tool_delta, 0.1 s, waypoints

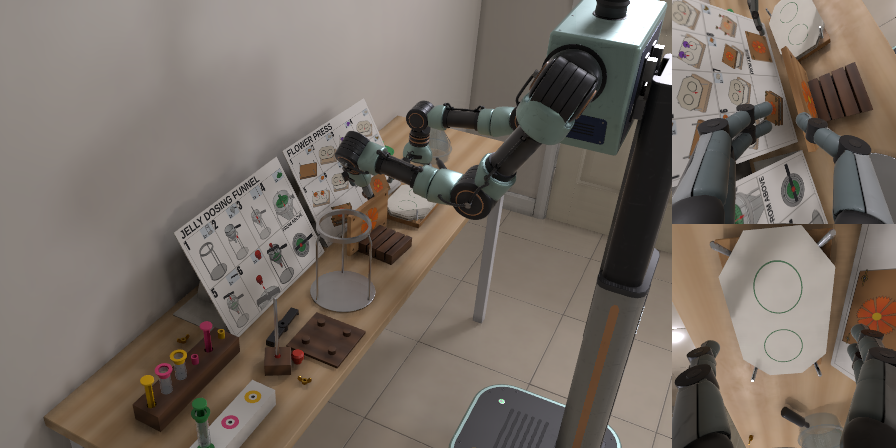R 249 1155 1931, -1 100 3, -86 -2 52, 126, tips 0 -81 142, 12 79 144, -12 80 143. L 74 1021 1702, 11 79 61, 52 47 -71, 26, tips 0 22 146, 12 -21 147, -12 -21 147. Base. Camera 1229, 0 56 83, 100 -1 0

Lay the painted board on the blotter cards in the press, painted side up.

R500500500499500500500t500500500i500500500m500500500 L489508515471485456499t500500500i500500500m500500500 B500500500
